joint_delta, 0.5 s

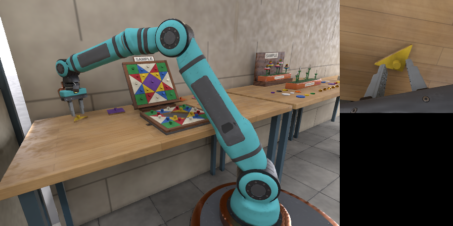R joints -30 26 77 0 76 18, 799 423 39, 0 0 -100, -21 98 0, 36. Camera -183 603 286, 75 -60 -29, -63 -77 -4

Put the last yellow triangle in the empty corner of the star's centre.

R499502512500486501500
